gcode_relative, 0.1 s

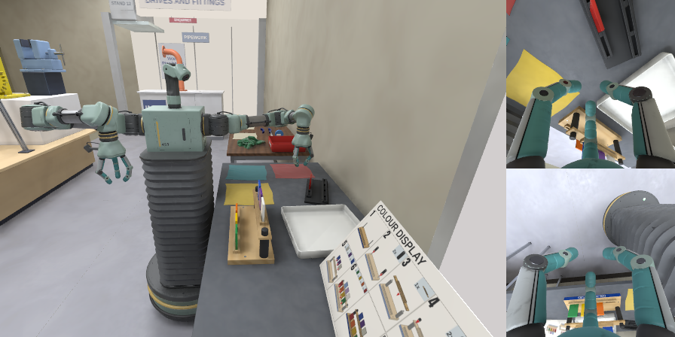R 401 -149 230, 0 1 -100, -79 61 0, 44, tips 0 -30 146, 26 15 147, -26 15 146. L 162 621 197, 0 0 -100, 24 97 0, 33, tips 0 25 147, 22 -12 146, -21 -12 147. Base. Camera 1294 307 617, -93 7 -37, 7 100 1

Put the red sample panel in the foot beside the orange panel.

T1 G91 G1 X0.0 Y0.0 Z0.0 A0.0 B0.0 C0.0 S44.1
T2 G91 G1 X-13.5 Y16.1 Z-7.3 A0.3 B-0.4 C-1.1 S33.1
